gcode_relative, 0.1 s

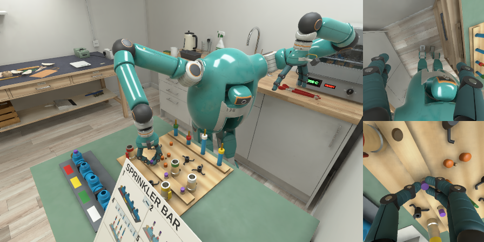R 284 -505 46, 1 6 -100, 3 100 6, 6, tips 0 -12 145, 12 11 146, -12 11 146. L 325 97 330, 0 0 -100, 0 -100 0, 126, tips 0 75 145, 12 -74 147, -12 -74 147. Base. Camera 899 -597 635, -79 29 -53, 34 94 2

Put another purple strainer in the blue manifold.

T1 G91 G1 X0.0 Y0.0 Z0.0 A0.0 B0.0 C0.0 S0.0
